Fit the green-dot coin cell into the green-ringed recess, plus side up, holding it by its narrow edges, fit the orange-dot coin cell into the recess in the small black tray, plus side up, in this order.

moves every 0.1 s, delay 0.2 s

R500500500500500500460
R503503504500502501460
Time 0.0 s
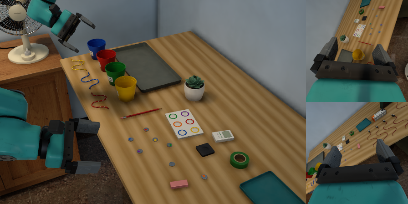C537 R469646398594528519511528405094 L439642533583536458445565447094

R507508511500505503460
R513515521501508505460
R518521529501511506462
R522526534501514508500
R523527536501515509500
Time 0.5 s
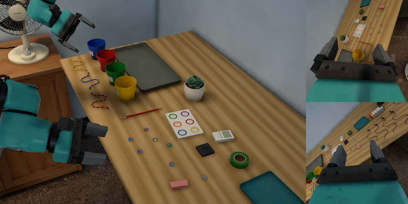C537 R473651405594533510500529404060 L439642533583536458445565447094

R523528537501516509500
R522528537501516509500
R522528538501515509500
R522527537501515509500
R522527538501516509500
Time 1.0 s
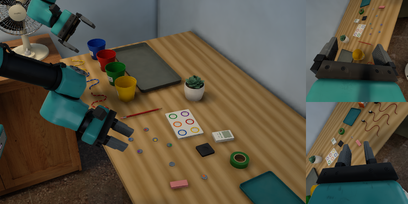C537 R485666425586548483467527409036 L439642533583536458445565447094

R522528539501516509500
R522527537501515509500
R522528538501515509500
R521527538501515509500
R521528538501516509500
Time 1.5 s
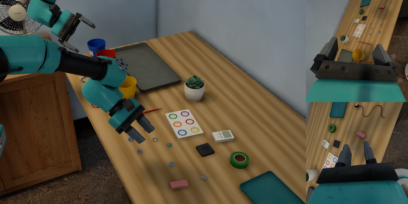C537 R496681447567562460438519424036 L439642533583536458445565447094

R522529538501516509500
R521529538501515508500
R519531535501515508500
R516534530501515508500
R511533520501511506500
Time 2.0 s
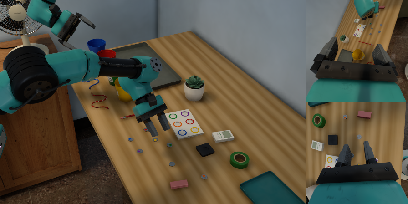C537 R507697468541572444416507447036 L439642533583536458445565447094

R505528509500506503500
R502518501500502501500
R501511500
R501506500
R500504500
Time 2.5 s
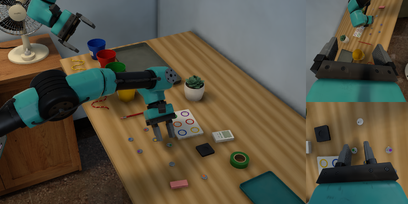C537 R510712475526575440409500460036 L439642533583536458445565447094

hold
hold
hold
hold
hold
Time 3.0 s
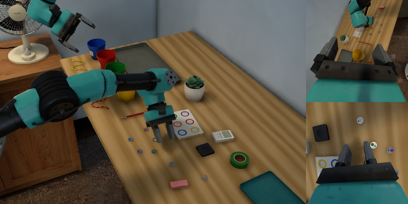C537 R510713475527575440409500459036 L439642533583536458445565447094

hold
R492499493500501500500
R484499486500502501500
R481498483501502501500
R482498484501502501500
R487498489
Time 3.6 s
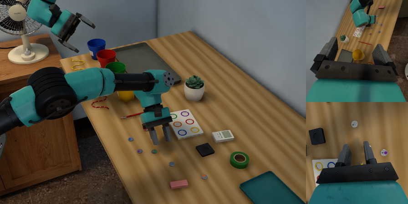C537 R506713471525575439408499461036 L439642533583536458445565447094

R492500494500501501500
R496500497
R498499498
hold
hold
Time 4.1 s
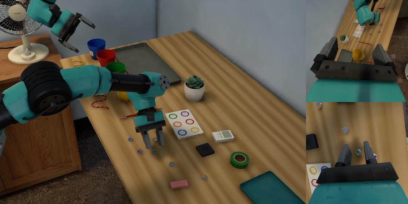C537 R501712467524576439407499463036 L439642533583536458445565447094

hold
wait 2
R501508500
R501514500500500501500
R501514500
R500509500
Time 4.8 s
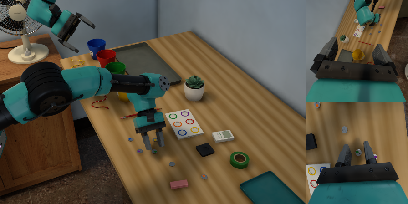C537 R501714467523576439407498463036 L439642533583536458445565447094

R500506500
R500503500
hold
hold
R500500500500500500482
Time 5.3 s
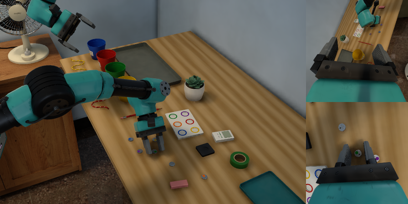C537 R501718467523576439407498463036 L439642533583536458445565447094

hold
hold
hold
hold
R500500500500500500497
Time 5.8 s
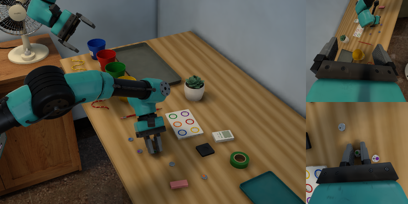C537 R501718467523576439407498463019 L439642533583536458445565447094

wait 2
R501490500500498500500
R502481502500495500500
R506479512500489500500
R511482524500485500500
R514487533500483500500
R516494536500482500500
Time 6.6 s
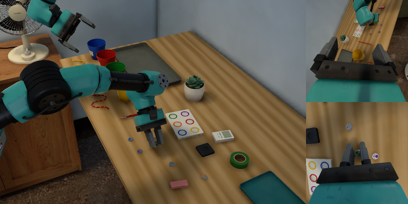C537 R503711470529576442412498452019 L439642533583536458445565447094

R516498537500481499500
R516499536501482499500
R516500537501482500500
R516500537500482500500
R516501537500482499500
